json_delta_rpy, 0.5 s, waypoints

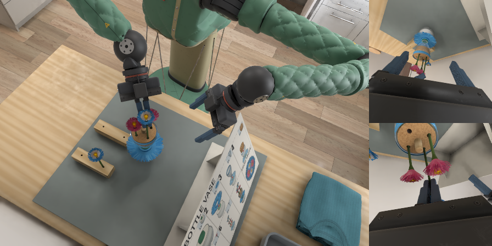R 702 307 1134, 50 60 -63, -77 64 0, 5. L 613 421 1129, 38 -43 -82, 76 65 0, 100. Base. Camera 976 545 1807, -44 -20 -88, -55 83 9

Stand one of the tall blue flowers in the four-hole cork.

{"right": {"position": {"x": 0.6, "y": 0.1, "z": -2.4}, "grip": 0.00}, "left": {"position": {"x": 0.1, "y": -0.1, "z": 0.0}}}
